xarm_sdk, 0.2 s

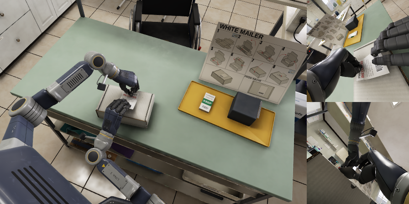R 515 52 964, 90 -30 -31, 35 11 93, 20, tips 16 28 124, 21 63 125, 3 62 125, -12 59 120, -28 63 110. L 599 43 937, 1 -7 -100, -26 96 -7, 0, tips 13 -44 123, 21 -49 125, 4 -51 124, -13 -51 121, -27 -53 109. Base. Camera 68 -159 1753, 53 9 -84, 24 -97 4
right.set_servo_cartesian([515.1, 52.4, 964.4, 108.2, 12.2, 75.3])
right.set_gripper_position(175)
right.move_thumb(15.8, 27.8, 123.8)
right.move_index(21.0, 62.8, 125.1)
right.move_middle(2.9, 62.5, 124.9)
right.move_ring(-12.4, 59.0, 120.4)
right.move_little(-28.1, 63.1, 109.6)
left.set_servo_cartesian([599.3, 43.4, 937.2, -175.8, -0.7, -165.0])
left.set_gripper_position(0)
left.move_thumb(12.8, -43.7, 123.0)
left.move_index(20.9, -48.7, 125.0)
left.move_middle(3.5, -51.0, 124.5)
left.move_ring(-12.6, -51.1, 121.4)
left.move_little(-27.3, -53.2, 109.5)
base.move(0.0, 0.0, 0.0)

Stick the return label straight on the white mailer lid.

right.set_servo_cartesian([509.5, 52.1, 964.1, 108.4, 12.2, 75.3])
right.set_gripper_position(263)
right.move_thumb(14.9, 21.7, 123.6)
right.move_index(21.0, 65.8, 125.1)
right.move_middle(3.9, 65.7, 124.9)
right.move_ring(-12.1, 65.3, 121.4)
right.move_little(-28.2, 68.1, 109.5)
left.set_servo_cartesian([599.6, 43.3, 921.6, -176.3, -1.2, -165.0])
left.move_thumb(16.0, -55.2, 118.9)
left.move_index(20.3, -42.7, 122.7)
left.move_middle(3.8, -48.4, 123.5)
left.move_ring(-12.6, -51.2, 121.4)
left.move_little(-27.4, -53.2, 109.5)
base.move(0.1, 0.0, 0.0)
